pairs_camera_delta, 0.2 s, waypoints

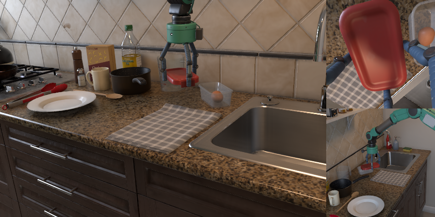R 69 -101 1212, 4 93 35, 70 -28 66, 113. Camera 416, -6 -94 -33

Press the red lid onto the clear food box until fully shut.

position x=+18 y=+7 z=+8 rotation rx=+0.4 ry=+2.1 rz=-0.2 grip=-23
